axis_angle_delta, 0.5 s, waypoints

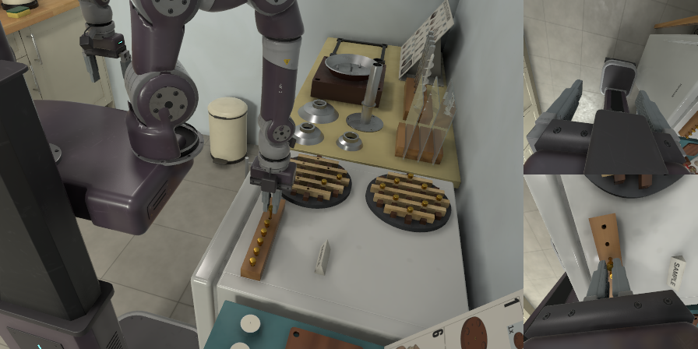R 200 -360 68, 0 0 -100, 1 -100 0, 12. L 387 147 231, 0 0 -100, 0 -100 0, 94. Base. Camera -475 -504 704, 76 19 -62, 27 -96 3

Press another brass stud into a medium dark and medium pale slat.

right position: 6.3 -2.6 3.0; rotation: 0.43 -0.49 0.76 0.2; gripper: 0.0
left position: -0.1 0.1 0.0; rotation: -0.86 0.47 -0.20 0.1
base: 0.0 0.0 0.0
